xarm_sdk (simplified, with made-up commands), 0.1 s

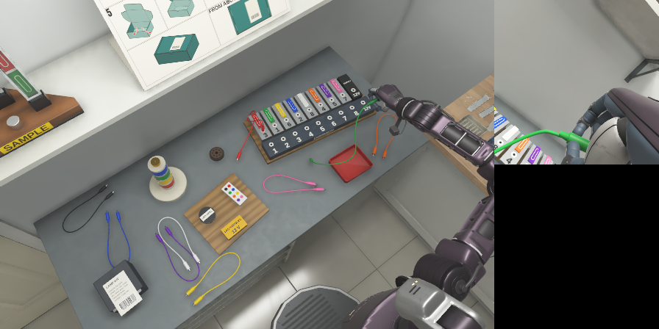R 550 -442 300, 46 -2 -89, 89 -7 46, 1, tips 15 28 90, 15 47 92, 6 38 53, -9 36 47, -19 35 43. Base. Camera 229 253 1261, 35 -23 -91, -58 -81 -2
arm.set_servo_cartesian([550.5, -441.8, 299.7, 152.6, -0.5, 85.9])
arm.set_gripper_position(15)
arm.move_thumb(14.7, 28.5, 90.4)
arm.move_index(15.5, 46.7, 91.6)
arm.move_middle(5.5, 38.3, 52.6)
arm.move_ring(-8.6, 36.1, 47.1)
arm.move_little(-18.7, 35.1, 42.7)
base.move(0.0, 0.0, 0.0)

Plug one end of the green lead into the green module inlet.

arm.set_servo_cartesian([525.4, -488.5, 253.9, 164.8, 0.0, 79.1])
arm.set_gripper_position(0)
arm.move_thumb(18.2, 50.5, 75.9)
arm.move_index(21.0, 26.2, 73.6)
arm.move_middle(5.5, 37.8, 52.4)
arm.move_ring(-8.7, 36.0, 47.2)
arm.move_little(-18.0, 35.1, 42.1)
base.move(0.2, 0.2, 0.0)
